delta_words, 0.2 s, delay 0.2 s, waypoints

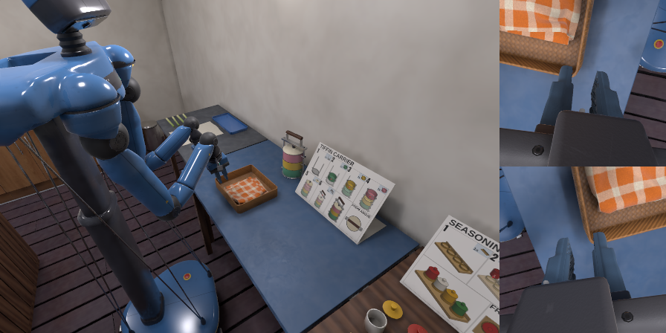R -176 732 976, 13 98 12, 85 -18 50, 22. L -257 733 1112, 26 96 -11, -85 18 -50, 22. Base. Camera 1749, -4 57 82, 100 6 0

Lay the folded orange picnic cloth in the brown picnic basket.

done
